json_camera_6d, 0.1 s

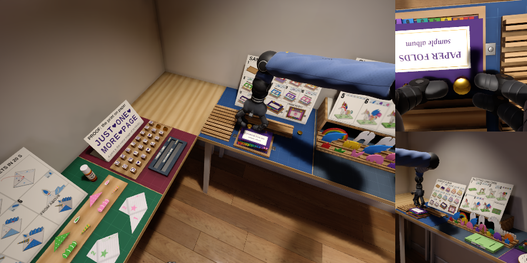R 276 -28 1011, 1 66 75, -85 -39 35, 34, tips 0 -29 158, 15 27 160, -15 27 160. Base. Camera 1587, 0 -66 -75
{"arm": {"position": [0.276, -0.028, 1.011], "rotation": [-0.523, 0.644, -0.558, -0.852, -0.387, 0.352], "gripper": 0.034, "thumb": [0.000, -0.029, 0.158], "index": [0.015, 0.027, 0.160], "middle": [-0.015, 0.027, 0.160]}, "base": [0.000, 0.000, 0.000]}

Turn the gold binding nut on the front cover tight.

{"arm": {"position": [0.277, -0.029, 1.011], "rotation": [-0.132, 0.747, -0.651, -0.991, -0.092, 0.094], "gripper": 0.034, "thumb": [0.000, -0.030, 0.158], "index": [0.015, 0.027, 0.160], "middle": [-0.015, 0.028, 0.160]}, "base": [0.000, 0.000, 0.000]}
